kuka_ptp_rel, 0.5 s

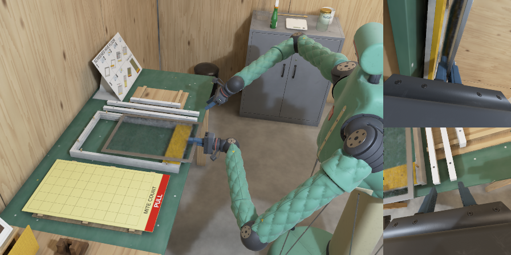R joints 68 72 -86 125 -146 59 69, 721 -377 114, 67 -1 -74, 0 -100 0, 48. L joints 38 17 -73 104 -47 -75 -8, 767 -109 66, 100 0 0, 0 0 100, 6. Torso joints 713. Base. Camera 509 1248 1244, 14 -77 -62, -98 -20 2

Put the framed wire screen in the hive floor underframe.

L: PTP_REL {A1 -0.73, A2 -0.16, A3 -0.30, A4 -1.35, A5 -1.17, A6 0.65, A7 1.33}
L: GRIP(0.0)
